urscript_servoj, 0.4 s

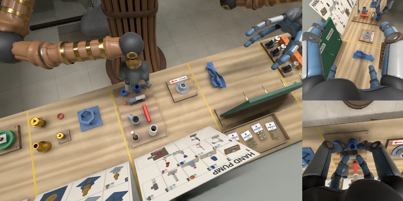R joints 30 71 -95 119 70 -95 36, 516 0 105, 0 0 -100, 60 80 0, 41, tips 0 -30 179, 30 0 179, 0 30 179, -30 0 179. L joints 93 40 -45 108 97 -110 79, 501 540 280, 44 -68 -59, -43 -73 53, 195, tips 0 110 179, 110 0 179, 0 -110 179, -110 0 179. Torso joints 339. Camera 855 15 816, -32 6 -95, 11 99 3
servoj([0.5188, 1.2312, -1.6527, 2.0744, 1.2293, -1.6628, 0.6239]) # right
rq_move(202) # right
set_thumb([0.000, -0.030, 0.179]) # right
set_index([0.030, 0.000, 0.179]) # right
set_middle([0.000, 0.030, 0.179]) # right
set_ring([-0.030, 0.000, 0.179]) # right
servoj([1.6203, 0.7058, -0.7860, 1.8847, 1.6944, -1.9137, 1.3733]) # left
rq_move(0) # left
set_thumb([0.000, 0.110, 0.179]) # left
set_index([0.110, 0.000, 0.179]) # left
set_middle([0.000, -0.110, 0.179]) # left
set_ring([-0.110, 0.000, 0.179]) # left
set_torso([0.339])

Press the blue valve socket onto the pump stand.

servoj([0.5262, 1.2033, -1.6890, 2.0577, 1.1873, -1.6403, 0.6101]) # right
rq_move(201) # right
set_middle([0.000, 0.031, 0.179]) # right
